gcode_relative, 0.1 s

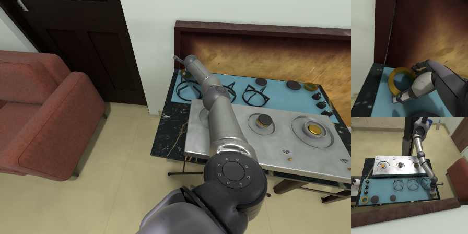R 617 -572 739, 40 8 -91, 19 -98 0, 50, tips 12 -5 105, 13 79 105, 5 37 58, -8 34 52. Base. Head -40 55. Camera 106 -49 1294, 44 -37 -82, -64 -77 0

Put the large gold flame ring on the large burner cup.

G91 G1 X-0.1 Y-0.3 Z1.0 A0.0 B0.0 C0.0 S35.3
